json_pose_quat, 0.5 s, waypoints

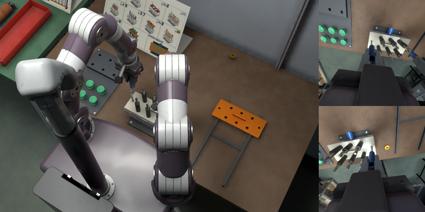R 363 -3 217, -1 0 -100, 1 -100 0, 18. L 374 185 249, -1 0 -100, 1 -100 0, 18. Base. Camera -237 -363 1573, 38 26 -89, 52 -85 -3
{"right": {"position": [0.363, -0.003, 0.217], "rotation": [0.002, -1.000, -0.005, 0.005], "gripper": 0.018}, "left": {"position": [0.374, 0.185, 0.249], "rotation": [0.000, 1.000, 0.003, -0.004], "gripper": 0.018}, "base": [0.000, 0.000, 0.000]}

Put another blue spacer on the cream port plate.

{"right": {"position": [0.362, -0.003, 0.212], "rotation": [0.002, -1.000, -0.005, 0.000], "gripper": 0.000}, "left": {"position": [0.375, 0.185, 0.248], "gripper": 0.000}}
